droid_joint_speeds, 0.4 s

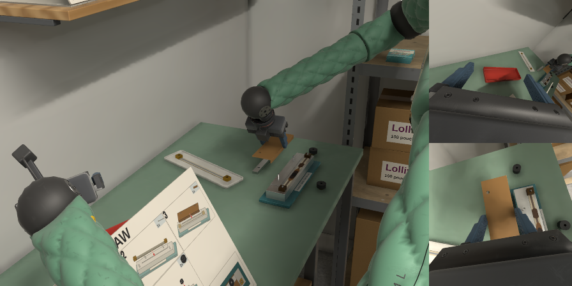R joints 40 61 -74 108 37 -100 -38, 601 -491 919, -3 -58 -81, -100 3 2, 60. L joints 6 46 -13 116 -100 43 -20, 720 269 1128, 58 -72 -38, -70 -68 22, 110. Torso joints 940. Base. Camera 116 865 1584, 41 -81 -42, -90 -44 -3

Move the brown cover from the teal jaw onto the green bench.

[0.17, -0.12, -0.01, -0.48, 0.06, 0.16, -0.36, 0.51, 0.00, 0.00, 0.00, 0.00, 0.00, 0.00, 0.00, 0.00, 0.003, 0.000, 0.000, 0.000]
